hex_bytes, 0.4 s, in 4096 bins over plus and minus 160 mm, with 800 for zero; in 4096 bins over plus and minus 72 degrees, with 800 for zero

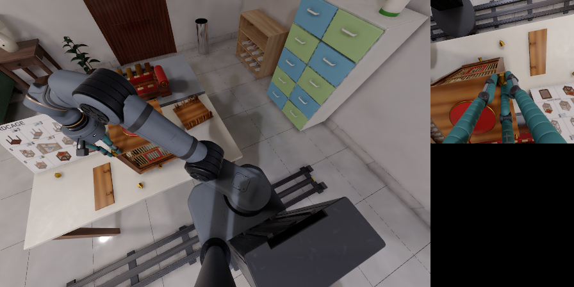R -444 588 296, -1 100 -1, -55 -1 -84, 23. Base. Camera 874, 0 87 50, 100 0 0

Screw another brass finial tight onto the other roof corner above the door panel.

7FD7FF8028067FBD86E4E800800800
